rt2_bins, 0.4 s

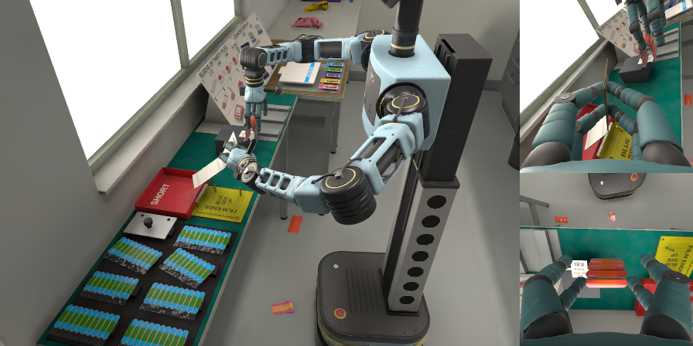R 468 -133 988, -1 0 -100, 13 99 0, 92, tips 18 -54 131, 19 54 132, -19 39 132, -19 -39 132. L 529 73 995, 46 -87 -19, -79 -30 -53, 0, tips 19 6 129, 19 -5 129, -19 -4 130, -19 7 130. Base. Camera 335 1083 1675, 9 -79 -60, -100 -8 -3

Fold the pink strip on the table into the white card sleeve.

0 128 128 128 128 128 128 45 128 128 128 128 128 128 128 128 128 128 128 128 138 83 110 141 106 86 255 128 128 128 128 128 128 128 128 128 128 128 128 128 128 128
